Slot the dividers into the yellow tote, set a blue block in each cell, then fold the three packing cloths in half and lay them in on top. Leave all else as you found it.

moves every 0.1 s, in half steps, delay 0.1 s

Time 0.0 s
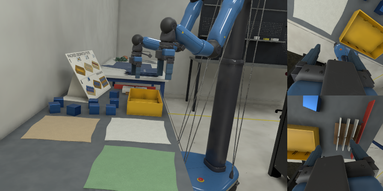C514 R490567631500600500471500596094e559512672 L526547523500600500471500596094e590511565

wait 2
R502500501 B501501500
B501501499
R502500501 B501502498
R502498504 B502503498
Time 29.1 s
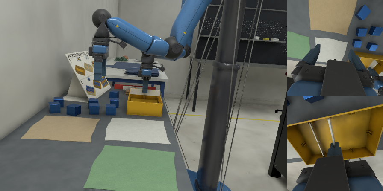C514 R506578571500600500500500600003e563518627 L457546490500600500500500600094e531511511

R500510500
R500510500
R500510500
R500510500
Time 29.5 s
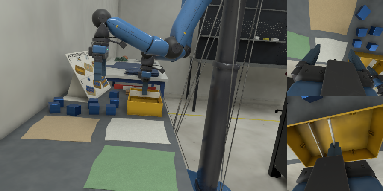C514 R506581571500600501500499600003e563518627 L457546490500600500500500600094e531511511

R500510500
R500512500
R500512500
R500510500
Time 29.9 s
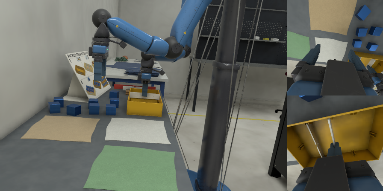C514 R506584571500600501500499600003e563518627 L457547490500600500500500600094e531511511

R500510500
R502510501
R502510501
R500512500
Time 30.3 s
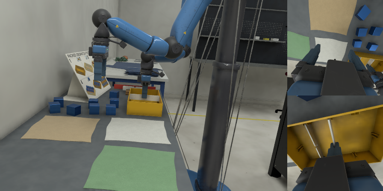C514 R506586571500600501500499600003e563518627 L457546490500600500500500600094e531511511

R500512500
R500510500
R500510500
R500510500
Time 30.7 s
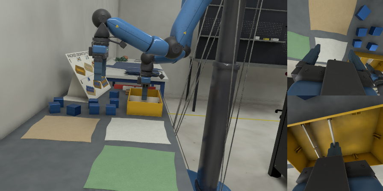C514 R506589571499600501500499600003e562518627 L457547490500600500500500600094e531511511

R500510500
R500510500
R501510498
R501512498
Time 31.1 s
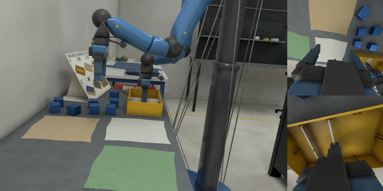C514 R506591571499600501500499600003e562518626 L457546490500600500500500600094e531511511

R502512501
R502510501
R500508500
R500506500
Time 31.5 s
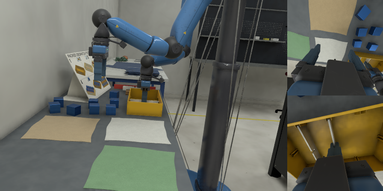C514 R506594571499600501500499600003e562518626 L457547490500600500500500600094e531511511

R500504500
hold
R500502500499500502500
hold
